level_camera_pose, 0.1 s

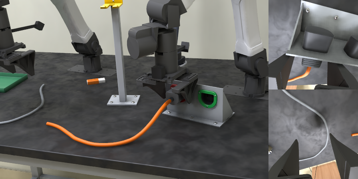R -360 388 1169, 4 100 2, 85 -2 -52, 75. L 83 445 1029, 1 100 0, 82 -1 -57, 75. Camera 503, -3 37 93, 100 7 0
R410597542504600502585498448075 L521611507501600500582499443075

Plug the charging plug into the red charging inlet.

L519602506499600499582500443075
